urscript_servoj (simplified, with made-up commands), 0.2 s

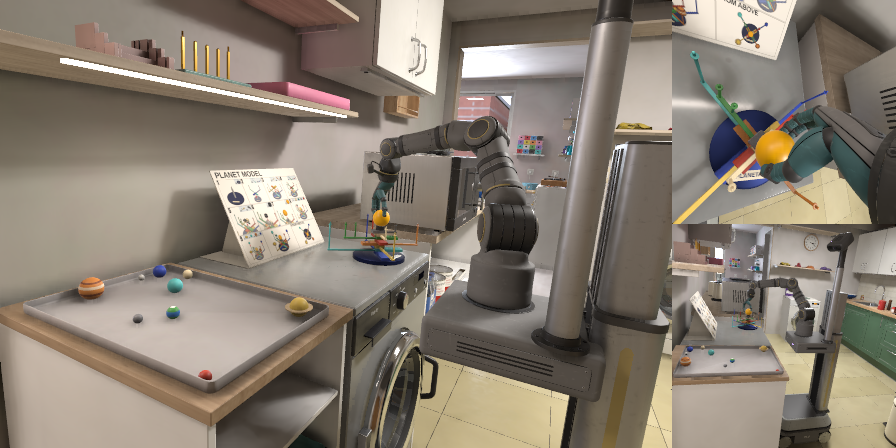R joints 70 38 51 77 -36 66 28, 459 -287 142, -27 27 -92, 65 -66 -38, 46, tips 14 10 104, 18 69 105, 4 69 105. Torso joints 526. Base. Camera -15 919 348, 46 -87 -18, -88 -47 5
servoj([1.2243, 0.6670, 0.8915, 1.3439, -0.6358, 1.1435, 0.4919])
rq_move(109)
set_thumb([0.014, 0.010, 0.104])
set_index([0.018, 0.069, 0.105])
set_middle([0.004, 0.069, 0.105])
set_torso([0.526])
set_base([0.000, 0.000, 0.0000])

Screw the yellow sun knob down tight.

servoj([1.0889, 0.6089, 0.7224, 1.3410, -0.6471, 1.2320, 1.1783])
rq_move(155)
set_thumb([0.014, 0.023, 0.102])
set_index([0.018, 0.060, 0.104])
set_middle([0.004, 0.063, 0.104])
set_base([0.000, 0.000, -0.0001])
